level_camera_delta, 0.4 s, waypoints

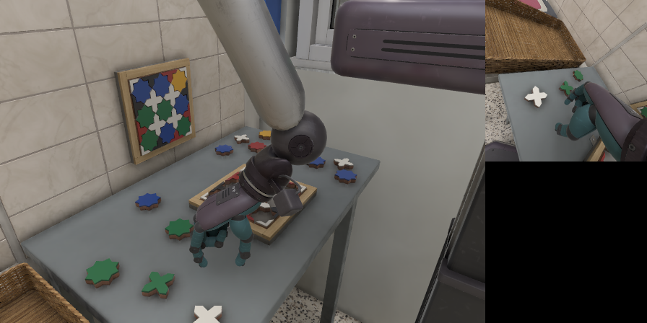R -37 384 387, 0 100 0, -100 0 -3, 28, tips 15 17 124, 15 77 126, 6 43 74, -10 40 66, -21 39 59. Base. Camera 449, 0 47 89, 100 1 0

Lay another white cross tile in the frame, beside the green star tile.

R480529433500505500501t500500500i500500500m500500500r500500500l500500499 B500500500
